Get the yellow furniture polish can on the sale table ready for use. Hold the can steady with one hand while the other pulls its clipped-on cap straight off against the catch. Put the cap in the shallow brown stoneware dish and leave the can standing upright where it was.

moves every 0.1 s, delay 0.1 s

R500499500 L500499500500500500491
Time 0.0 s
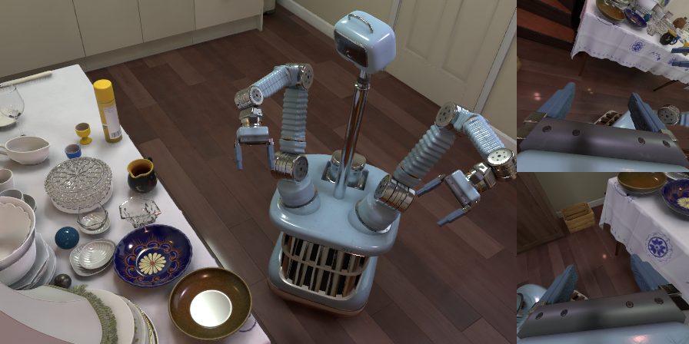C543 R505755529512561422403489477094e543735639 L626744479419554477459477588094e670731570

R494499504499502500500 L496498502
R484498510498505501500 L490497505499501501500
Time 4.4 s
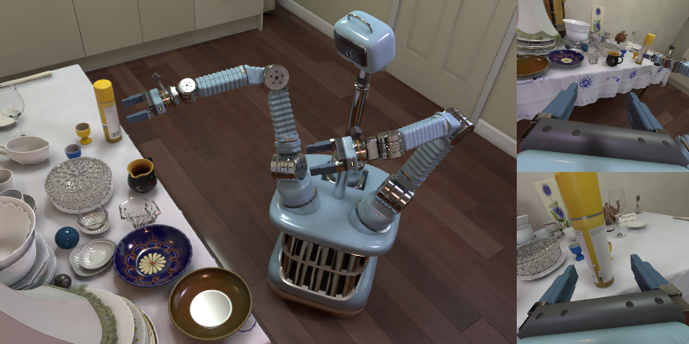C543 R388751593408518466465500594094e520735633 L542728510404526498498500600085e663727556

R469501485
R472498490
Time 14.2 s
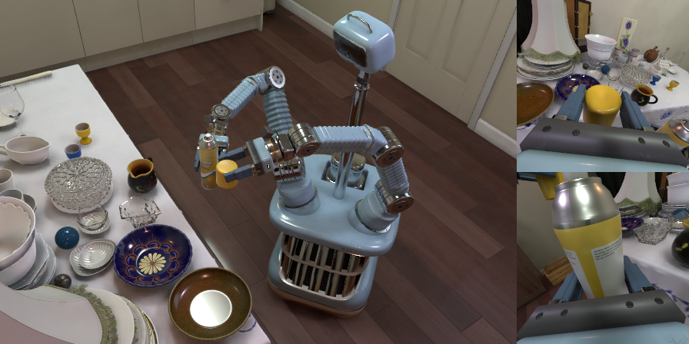C543 R464757531486518403401500514065e520750653 L481719484408526472471500596060e603732533

R457490542500516500500 L504515455500490501500e487507496
R458490542500516500500 L504515454500490501500e486509494
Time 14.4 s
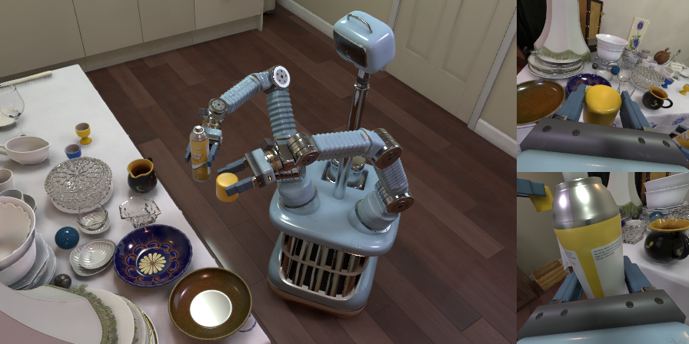C543 R456756539477518404403500524065e524749654 L482723475410526466465500594060e601733532

R458490542500516501500 L505515454500490500500
R458490543500516501500 L504515455499490500500
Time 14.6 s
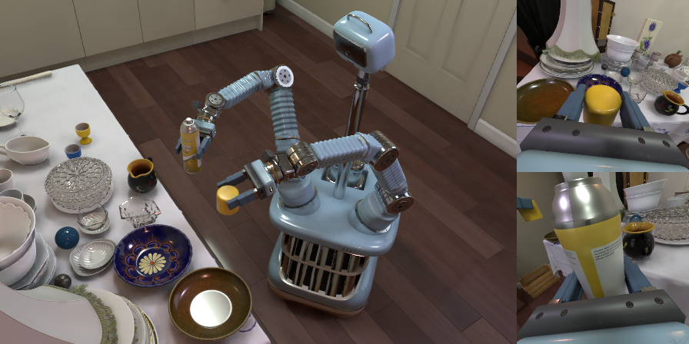C543 R447754547466518408406500534065e527748653 L483726466412526460459499591060e598735531

R458489543500516500500e505494495 L504516455499490500500
R459489543500516500500 L504516455500490500500
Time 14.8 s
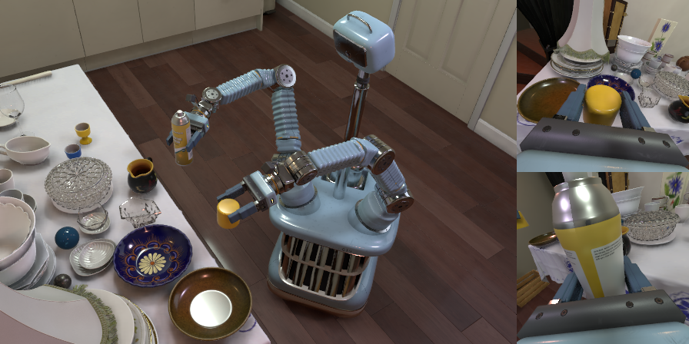C543 R438753555457517412410500544065e529747653 L484729457415526454453500588060e596737529

R458490543500516500500 L504515454500490500500
R459490543500516500500 L504515455500490501500
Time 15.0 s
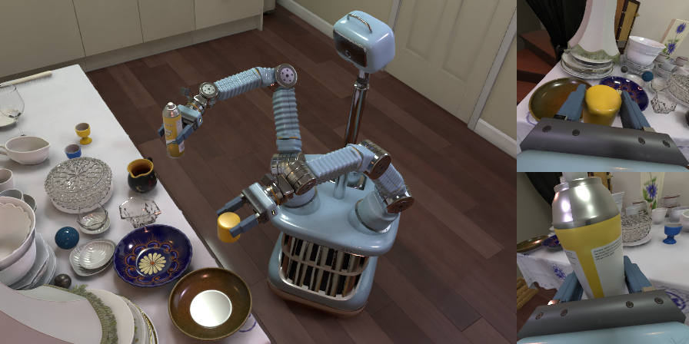C543 R429751564447518417415500553065e530746652 L484733448418526449447500585060e592740526

R459489544500516500500 L502518458500491501500
R459489544500517501500 L501519462500492500500
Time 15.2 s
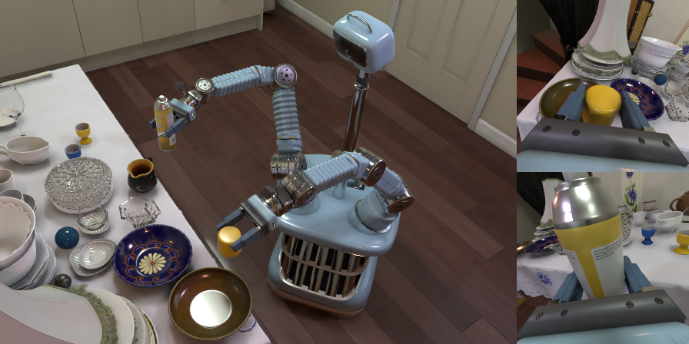C543 R421750572439518423422500562065e530744650 L485736439422526444441500581060e589745522

R457490542500517501500 L498521469499494500500
R455490538500517500500 L496521475499496500500
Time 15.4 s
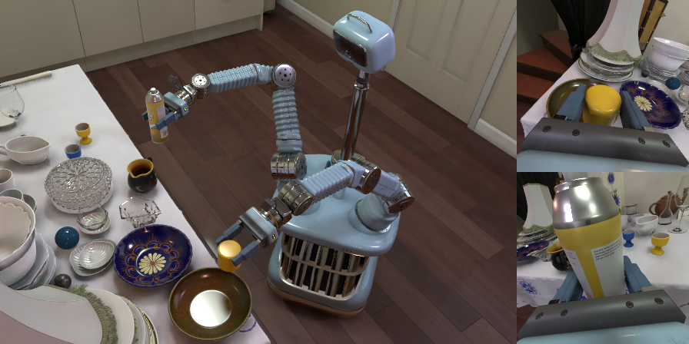C543 R412748580431518430429500570065e529742647 L485740431425526439437500578060e585750518

R451491527500517500500 L494522481
R447493513500517501500 L492523485500498500500
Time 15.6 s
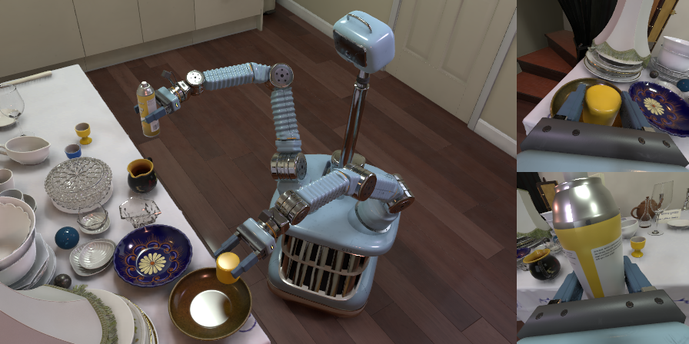C543 R403747588423518438437500578065e525740644 L485745426427526437435500576060e583755515

R445495498500516501500 L491523488
R447497488500515500500 L491521491
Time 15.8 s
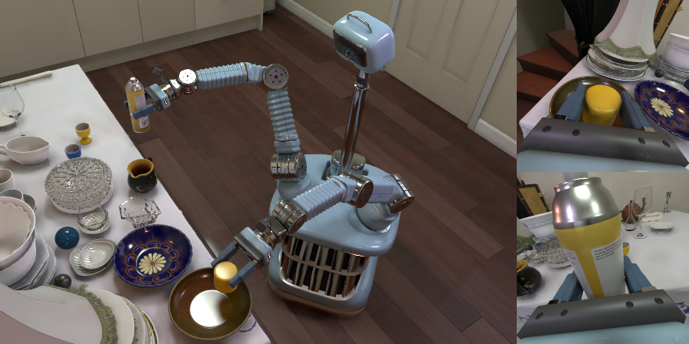C543 R392746591417518447447500585065e519738638 L483750422428526436434500575060e581759512

R454498483500513500500 L494516494
R464499484500511501500 L496511497
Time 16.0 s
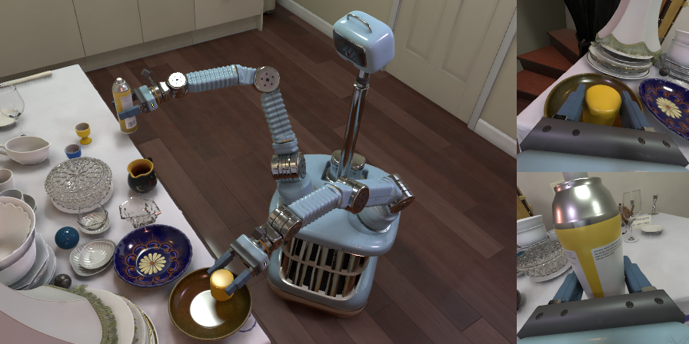C543 R381746589412518456455500589065e511735630 L481755420428526435433500574060e579764510

R478506489500507501500
R491513494 L501500500
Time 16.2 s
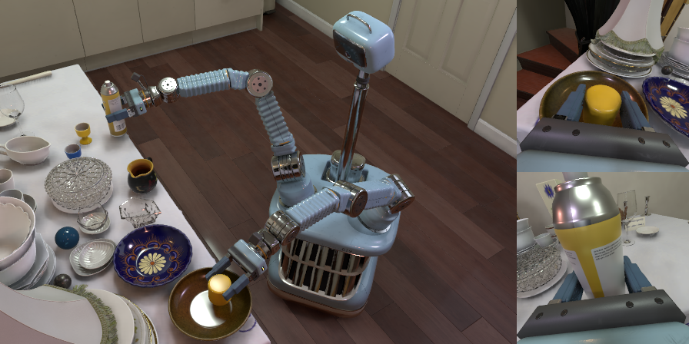C543 R373746586409518463462500593065e505734623 L480757419428526436433500574060e578766510

R499514498500501500500
R501510499
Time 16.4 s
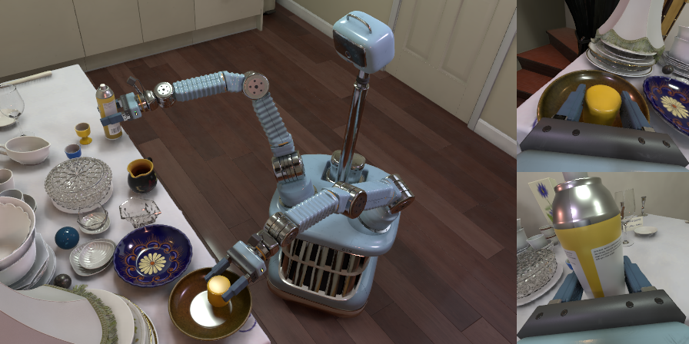C543 R370749584408517466465500594065e503735622 L479758419428526436433500575060e577766509

R502504499
hold
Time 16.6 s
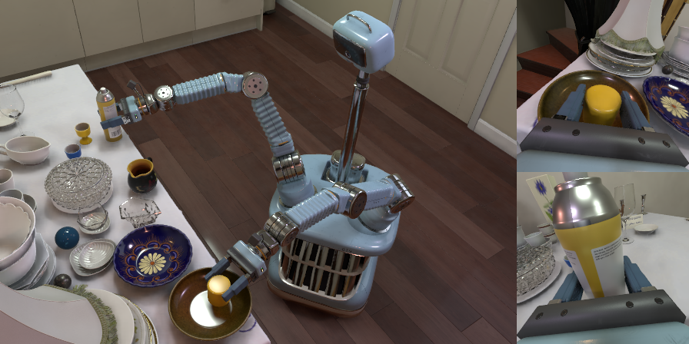C543 R370752584408518466465500594065e502737624 L479758419428526436433500574060e577766509

R502498499
hold
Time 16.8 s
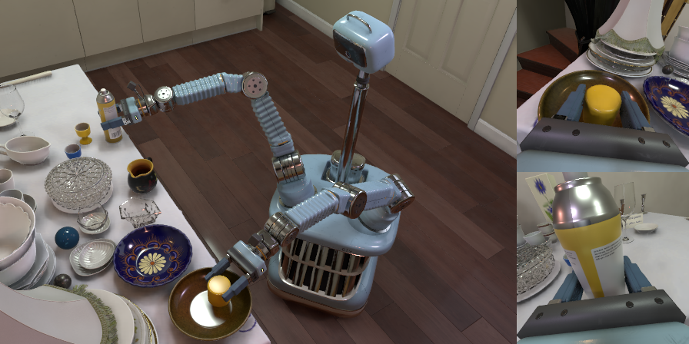C543 R370752584408518466465500594065e502737624 L479758419428526436433500574060e577767509

hold
L502499499
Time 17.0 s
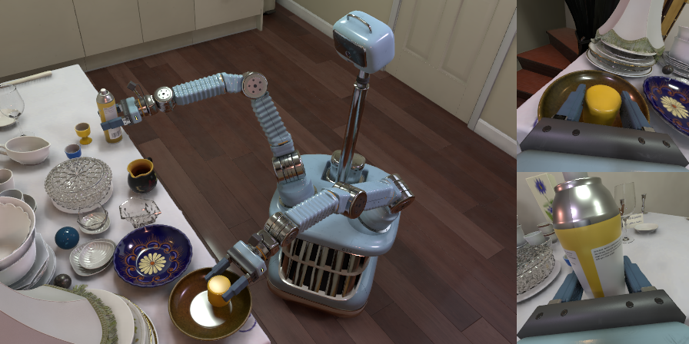C543 R370752584408518466465500594065e502737624 L479758419428526436433500574060e577767509

L501501498
L499503497
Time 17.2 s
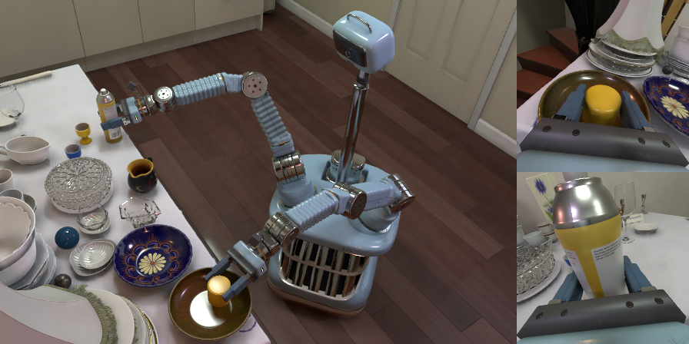C543 R370752584408517466465500594065e502737624 L480758419428526436433500574060e577767509

L499503497500500501500
L499503498e496518492
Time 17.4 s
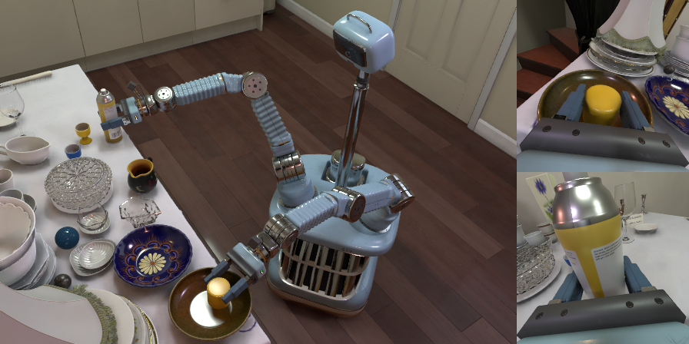C543 R370752584408517466465500594065e502737624 L479759418428526436433500574060e577770508

L501503497e498518491
L503502497e501516489
